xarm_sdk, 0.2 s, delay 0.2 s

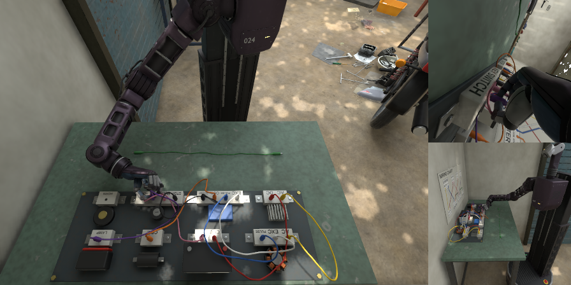R 441 -440 45, 93 11 -36, -11 99 1, 1, tips 12 28 90, 16 45 92, 6 38 53, -9 37 46, -18 35 42. Base. Camera 688 -334 636, -54 17 -83, 31 95 0
arm.set_servo_cartesian([440.6, -439.5, 45.2, 178.2, 68.8, -175.3])
arm.set_gripper_position(7)
arm.move_thumb(12.4, 28.3, 90.5)
arm.move_index(15.7, 44.7, 92.2)
arm.move_middle(5.8, 38.4, 52.6)
arm.move_ring(-8.7, 36.5, 46.3)
arm.move_little(-18.4, 35.2, 42.3)
base.move(0.0, 0.0, 0.0)

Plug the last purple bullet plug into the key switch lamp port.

arm.set_servo_cartesian([441.3, -443.4, 36.3, 178.1, 68.9, -175.8])
arm.set_gripper_position(0)
arm.move_thumb(18.5, 52.8, 74.5)
arm.move_index(21.7, 21.5, 72.2)
arm.move_middle(5.8, 38.4, 52.7)
arm.move_ring(-8.8, 36.6, 46.0)
arm.move_little(-18.0, 35.2, 42.4)
base.move(0.1, -0.3, 0.0)
